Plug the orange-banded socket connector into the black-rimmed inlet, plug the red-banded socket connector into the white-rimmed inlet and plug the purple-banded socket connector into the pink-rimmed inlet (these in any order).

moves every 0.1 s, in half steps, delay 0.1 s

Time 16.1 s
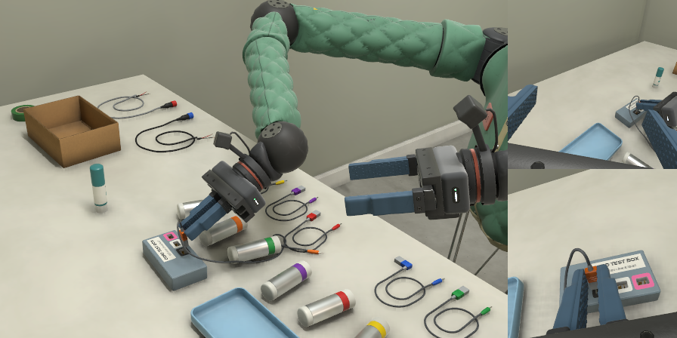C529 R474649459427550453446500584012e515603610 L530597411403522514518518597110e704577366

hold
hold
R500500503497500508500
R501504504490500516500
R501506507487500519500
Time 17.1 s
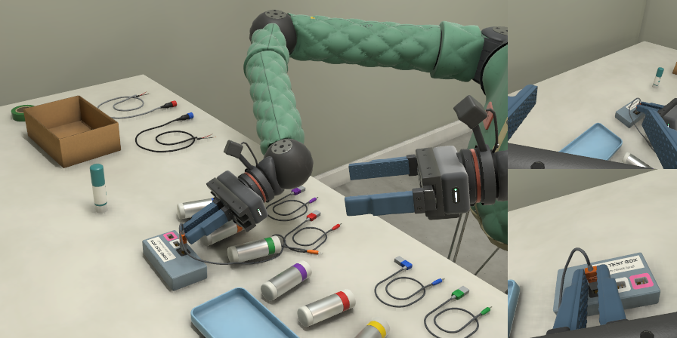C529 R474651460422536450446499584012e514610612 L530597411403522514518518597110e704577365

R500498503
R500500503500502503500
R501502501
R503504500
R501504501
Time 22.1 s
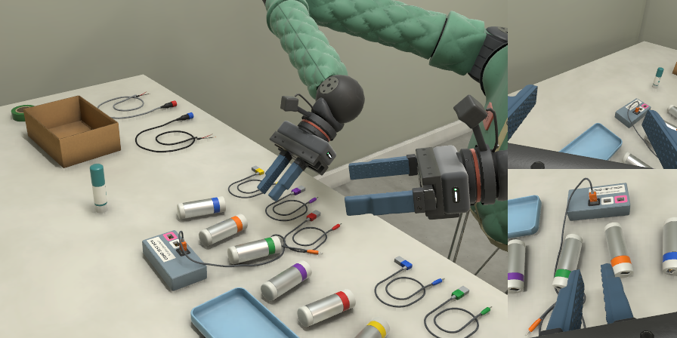C529 R510645485442566451433496574020e521588634 L530597411403522514518518597110e704577366

R598498571521486476500e523466544
R594508567520486477500e519476537
R573534550518488478500e507496520
R551556530517490480500e493520501
R522560510e487528488
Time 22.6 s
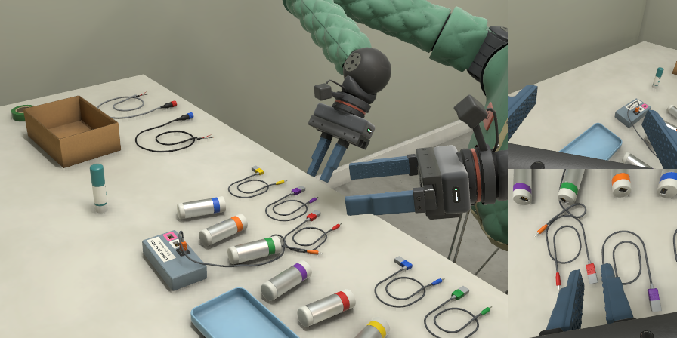C529 R533647502462583459425498566020e527580645 L531597411403522514518518597110e704577365

R503544497503498495500
R499524496
hold
hold
hold
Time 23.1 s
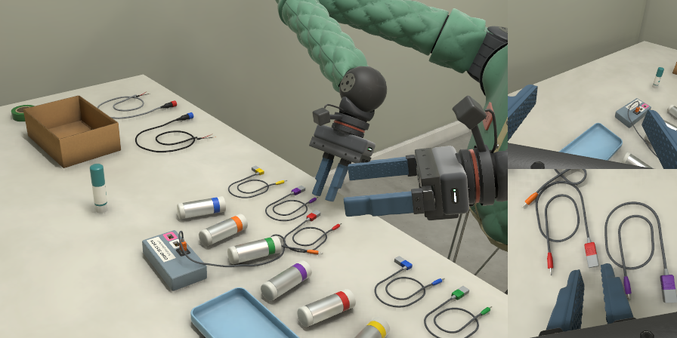C529 R535657502468587462423500564020e525585643 L530597411403522514518518597110e704577365

R493510493500502500500
R485522484
R483526481500502500500
R485520484500502500500
R489516488
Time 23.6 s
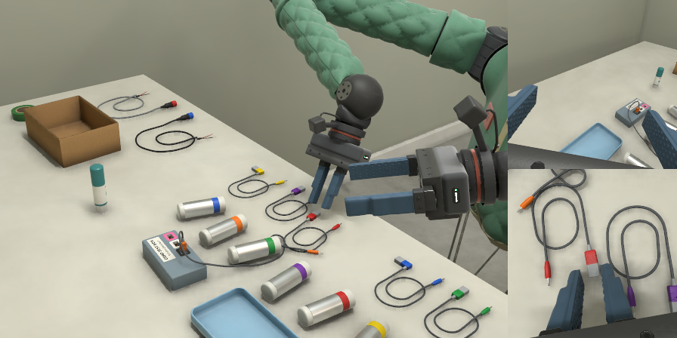C529 R533661499468587462424500565020e523588640 L530597411403522514518518597110e704577365

R493512493
R497504497
hold
hold
hold
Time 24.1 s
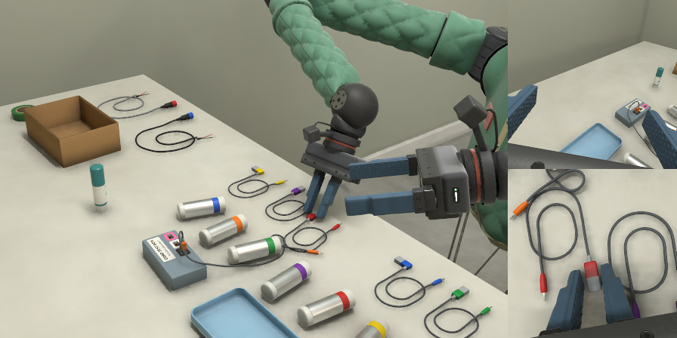C529 R531664497468587462424500565020e522590638 L530597411403522514518518597110e704577366

R501498501500500500480
hold
hold
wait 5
R503472500496498501500e504490502 L497504524503510500460
R501450499491494502500e509482516 L490514546506522500460
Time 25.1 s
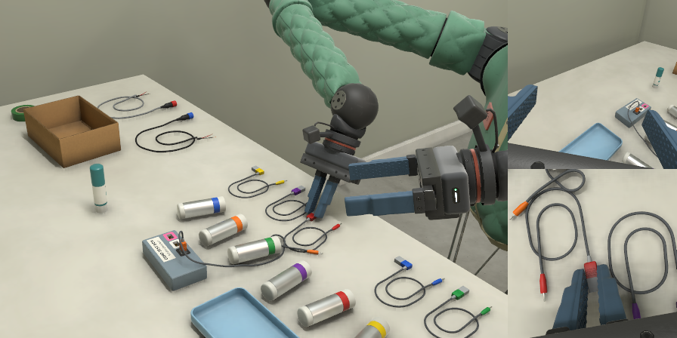C529 R531664497468587462424500565012e522590638 L530597411403522514518518597110e704577366

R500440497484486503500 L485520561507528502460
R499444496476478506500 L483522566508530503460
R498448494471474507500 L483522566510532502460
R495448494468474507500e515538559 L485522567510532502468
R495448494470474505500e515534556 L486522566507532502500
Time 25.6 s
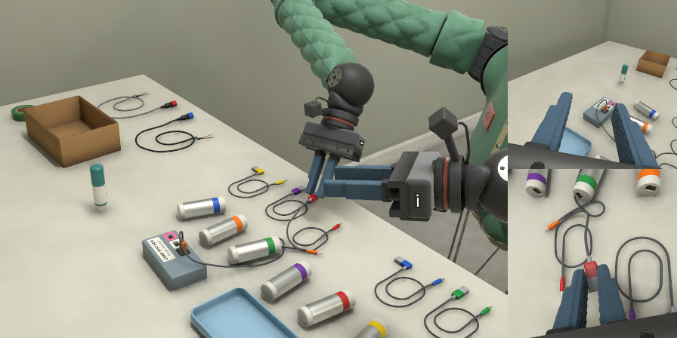C529 R530651496471579445416506553012e525591648 L526602425409519537540512591032e694573363

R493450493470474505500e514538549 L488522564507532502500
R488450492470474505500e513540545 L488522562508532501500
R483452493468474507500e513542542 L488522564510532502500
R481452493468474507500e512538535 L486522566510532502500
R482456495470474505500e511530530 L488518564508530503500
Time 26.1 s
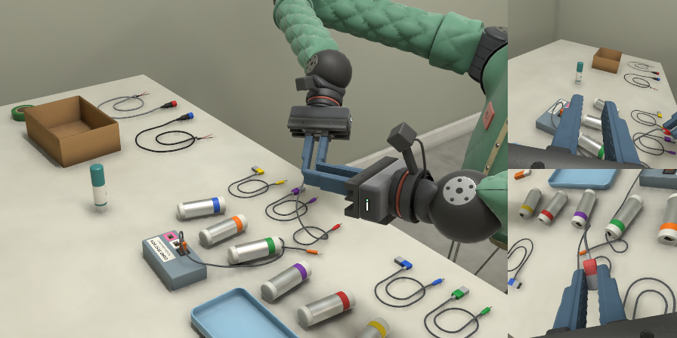C529 R527639494483559421405513530012e529599662 L522609442423514563564506577021e676567359

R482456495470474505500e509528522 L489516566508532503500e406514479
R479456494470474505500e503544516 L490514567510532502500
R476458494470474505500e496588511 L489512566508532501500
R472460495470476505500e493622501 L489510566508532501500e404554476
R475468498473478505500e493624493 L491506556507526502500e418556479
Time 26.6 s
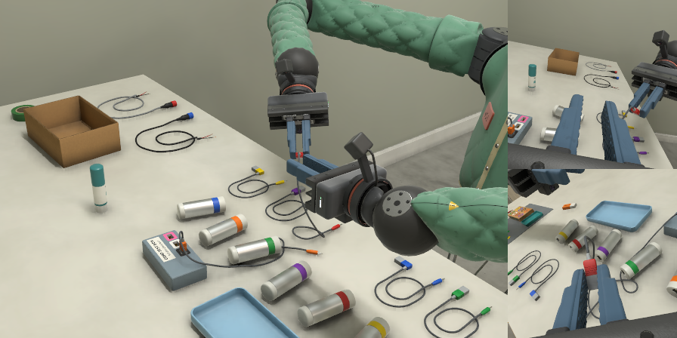C529 R521628492501537407401513504012e531610668 L518614458444507582583502556021e654572354

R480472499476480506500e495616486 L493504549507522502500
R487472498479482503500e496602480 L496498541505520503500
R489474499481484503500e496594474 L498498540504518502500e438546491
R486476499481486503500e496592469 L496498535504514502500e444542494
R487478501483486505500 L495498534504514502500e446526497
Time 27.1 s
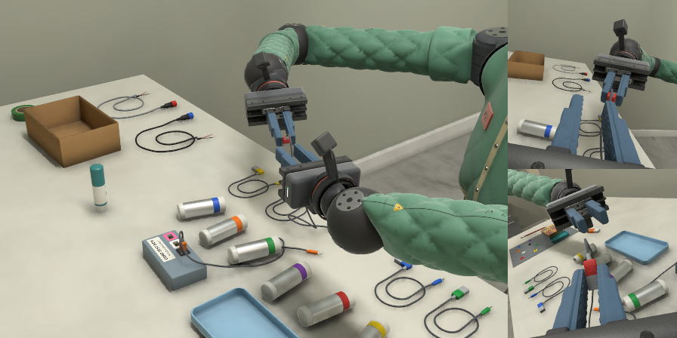C529 R515621491516518403401508485012e530635665 L515616471462502592592501538021e638583351

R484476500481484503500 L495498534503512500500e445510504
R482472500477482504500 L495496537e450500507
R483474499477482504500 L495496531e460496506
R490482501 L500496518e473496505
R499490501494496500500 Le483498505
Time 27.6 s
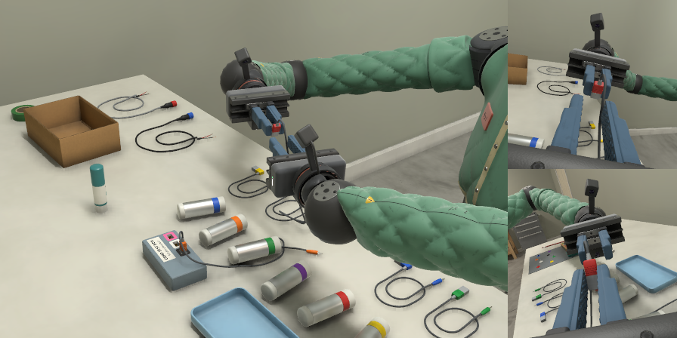C529 R511616490528504404404501472012e530658655 L513616479469500595595500531021e627586351

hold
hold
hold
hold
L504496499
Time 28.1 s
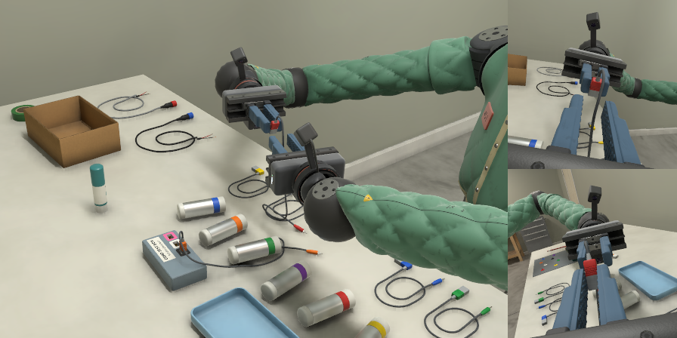C529 R510615490531500405405500469012e531660653 L513616480469500595595500531021e627586351

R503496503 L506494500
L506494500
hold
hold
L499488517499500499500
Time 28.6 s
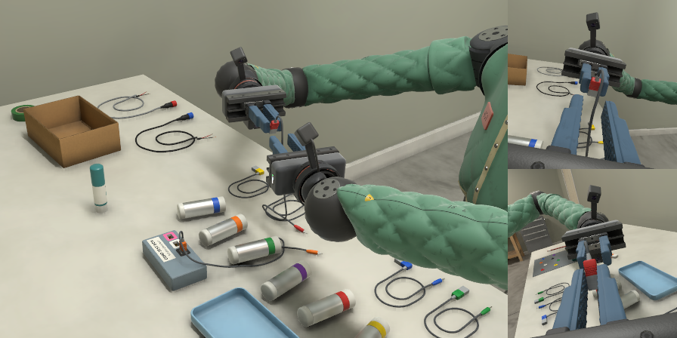C529 R510615490531500405405500469012e531660653 L513615480469500595595500531021e627586351

L492482534497502497500
L492484542
L492490539497500497500
L495494528
L497496521
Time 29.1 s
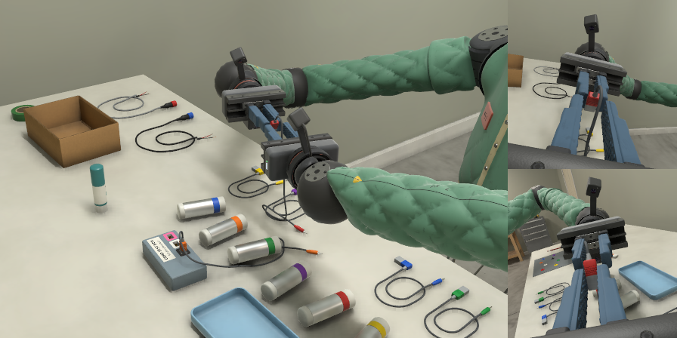C529 R510615490531500405405500469012e531660653 L511613487469502595595499531021e621581354

hold
hold
hold
hold
hold
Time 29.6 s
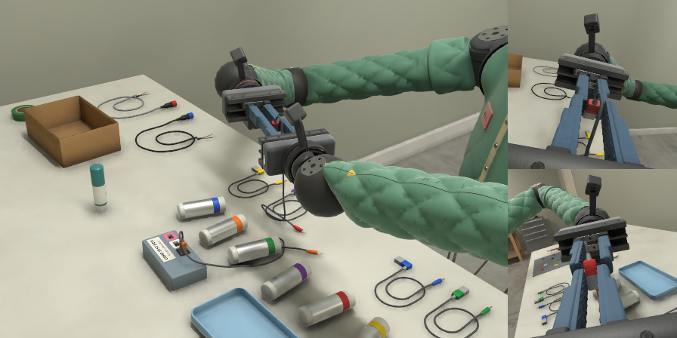C529 R510615490531500405405500469012e531660653 L510613489469503595595498531021e618580355

L503496503
hold
L503496503
hold
hold
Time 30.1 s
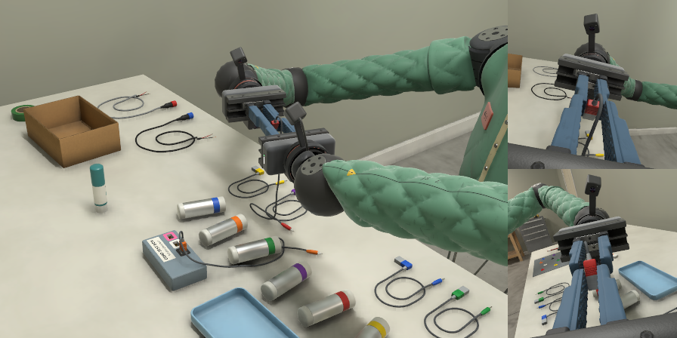C529 R510615490531500405405500469012e531660653 L510613490469503595595498531021e618580355

hold
hold
L501496501499500501479
hold
hold
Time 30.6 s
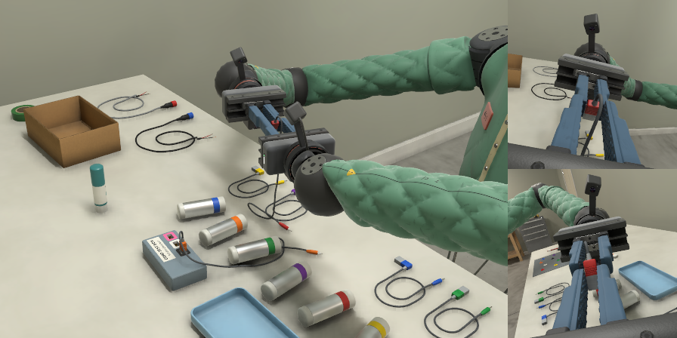C529 R510615490531500405405500469012e531660653 L510613490469503595595499531021e618580355

hold
hold
hold
hold
hold
